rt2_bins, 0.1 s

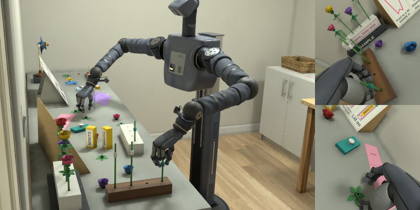R 464 -392 57, 0 0 -100, 94 33 0, 41, tips 15 19 125, 24 74 126, 6 74 125, -10 40 66, -21 39 59. L 581 514 117, 0 0 -100, -96 27 0, 15, tips 15 -31 125, 24 -61 125, 6 -61 125, -10 -40 66, -22 -39 60. Base. Camera 1362 1549 732, -56 -77 -29, -81 58 2

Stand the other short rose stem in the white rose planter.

0 128 128 128 128 128 128 148 128 128 128 128 128 128 128 128 128 128 128 128 128 128 128 128 128 128 128 128 128 239 128 127 128 128 129 128 128 129 128 128 128 128 128 128 128 128 128 128
